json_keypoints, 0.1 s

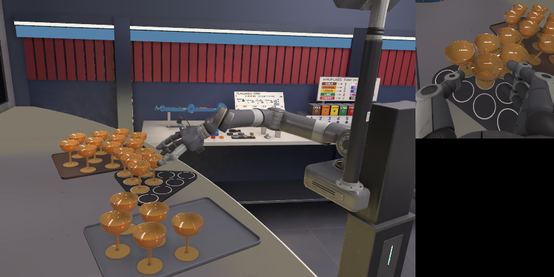R 403 674 122, 37 73 -57, 89 -45 0, 87, tips 0 -56 176, 30 54 178, 0 54 178, -30 54 178. Base. Camera -777 1115 575, 84 -45 -29, -46 -88 3
{"arm": {"points": [358.3, 586.6, 190.9, 354.7, 698.5, 122.1, 450.5, 650.5, 122.4], "thumb": [0.0, -56.5, 176.3], "index": [30.3, 54.2, 177.7], "middle": [0.0, 54.0, 177.7], "ring": [-30.3, 53.7, 177.6]}, "base": [0.0, 0.0, 0.000]}

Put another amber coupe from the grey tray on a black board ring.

{"arm": {"points": [324.1, 568.1, 202.7, 318.0, 680.2, 133.9, 415.7, 633.4, 134.2], "thumb": [0.0, -57.0, 176.3], "index": [30.3, 54.8, 177.7], "middle": [0.0, 54.1, 177.6], "ring": [-30.3, 54.1, 177.6]}, "base": [0.1, 0.0, 0.000]}
